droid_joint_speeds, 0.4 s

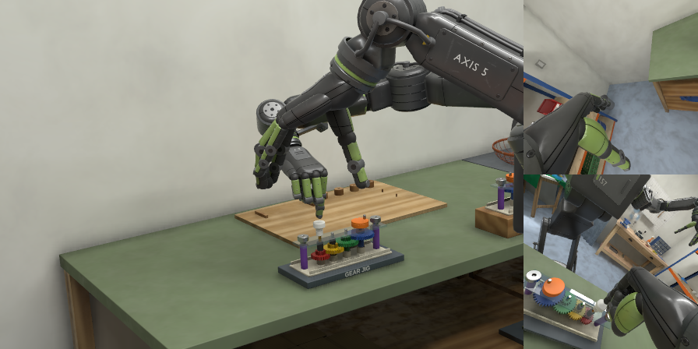R joints 88 22 -99 52 141 -97 -108, 490 -105 981, -15 15 -98, -71 67 21, 0, tips 21 44 80, 18 47 124, 6 43 75, -10 40 67, -22 39 60. L joints 61 112 -28 110 109 -81 9, 313 476 1224, 0 0 -100, -100 0 0, 96, tips 15 12 123, 21 -106 124, 4 -106 125, -13 -107 122, -28 -104 102. Torso joints 450. Base. Camera 6 1472 1517, 34 -90 -26, -94 -34 -6

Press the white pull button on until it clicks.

[-0.04, -0.01, 0.00, -0.03, -0.03, 0.01, -0.03, 1.00, 0.000, 0.000, 0.000, 0.000, 0.000, 0.000, 0.000, 0.000, 0.000, 0.000, 0.000, 0.000, 0.000, 0.000, 0.000, 0.00, 0.00, 0.00, 0.00, 0.00, 0.00, 0.00, 0.00, 0.000, 0.000, 0.000, 0.000, 0.000, 0.000, 0.000, 0.000, 0.000, 0.000, 0.000, 0.000, 0.000, 0.000, 0.000, 0.000, 0.000, 0.000, 0.000]
